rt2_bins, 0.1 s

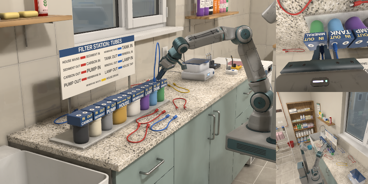R 520 342 1056, 57 8 -82, -15 99 -1, 13. Base. Camera -689 1969 1523, 62 -74 -26, -77 -64 -2

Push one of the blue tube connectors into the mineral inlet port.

0 128 128 128 128 128 128 191 128 128 128
